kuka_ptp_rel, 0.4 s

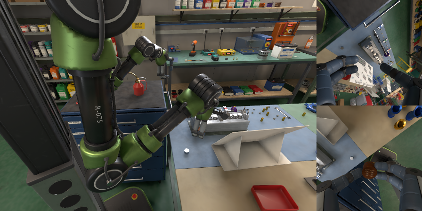R joints 3 -14 135 21 -86 151, 398 -201 368, 0 0 -100, -86 -50 0, 23, tips 0 -21 130, 12 19 130, -12 19 130. L joints -12 -8 138 -25 -71 -145, 502 182 465, 43 -5 -90, 83 41 38, 44, tips 0 31 129, 12 -30 131, -12 -30 131. Torso joints 841. Base. Camera 25 -505 802, 42 72 -56, 86 -51 -2

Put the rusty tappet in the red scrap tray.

R: PTP_REL {A1 3.96, A2 8.31, A3 -13.79, A4 -1.12, A5 6.06, A6 1.16}
R: GRIP(7.9)
L: GRIP(44.2)
